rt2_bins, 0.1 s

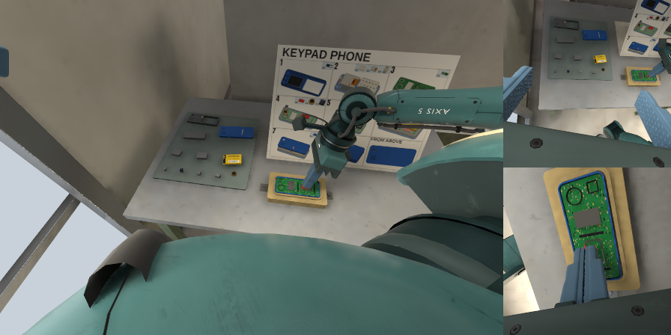R 302 -283 50, -6 33 -94, 81 -53 -24, 0. L 350 115 419, 50 -54 -68, -71 -70 3, 110. Base. Head -25 52. Camera 97 -32 486, 56 -26 -79, -42 -91 0

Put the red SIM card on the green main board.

0 128 128 127 128 128 128 255 128 128 128 128 128 128 0 128 128 128 128 128
